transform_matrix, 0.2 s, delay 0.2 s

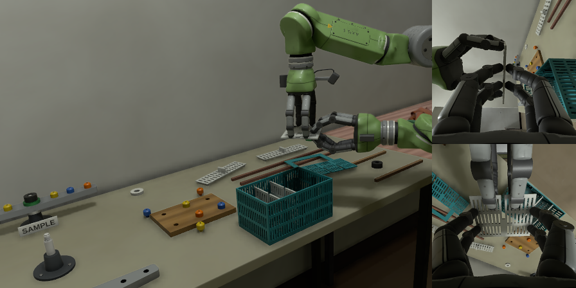R 518 -20 224, 0 0 -100, -1 100 0, 89, tips 18 -52 147, 18 52 147, -18 53 147, -18 -54 147. L 480 -21 210, 100 1 -1, -1 -1 -100, 2, tips 18 9 146, 18 -9 147, -18 -9 147, -18 9 147. Base. Camera 344 937 488, 38 -88 -29, -92 -37 -9
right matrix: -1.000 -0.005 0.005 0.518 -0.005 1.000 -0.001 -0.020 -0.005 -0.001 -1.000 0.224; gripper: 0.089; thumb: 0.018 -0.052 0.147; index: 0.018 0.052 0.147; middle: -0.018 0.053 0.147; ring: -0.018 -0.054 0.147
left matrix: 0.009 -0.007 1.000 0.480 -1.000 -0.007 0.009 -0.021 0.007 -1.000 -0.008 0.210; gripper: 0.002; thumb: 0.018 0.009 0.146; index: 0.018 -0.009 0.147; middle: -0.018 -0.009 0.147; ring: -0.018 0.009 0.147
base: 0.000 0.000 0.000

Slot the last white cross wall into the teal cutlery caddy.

right matrix: -1.000 -0.005 0.005 0.518 -0.005 1.000 -0.001 -0.020 -0.005 -0.002 -1.000 0.224; gripper: 0.098; thumb: 0.018 -0.059 0.147; index: 0.018 0.058 0.147; middle: -0.018 0.059 0.147; ring: -0.018 -0.059 0.147
left matrix: 0.009 -0.008 1.000 0.480 -1.000 -0.007 0.009 -0.021 0.007 -1.000 -0.008 0.210; gripper: 0.000; thumb: 0.018 -0.007 0.139; index: 0.018 0.015 0.134; middle: -0.018 0.014 0.135; ring: -0.018 -0.015 0.134
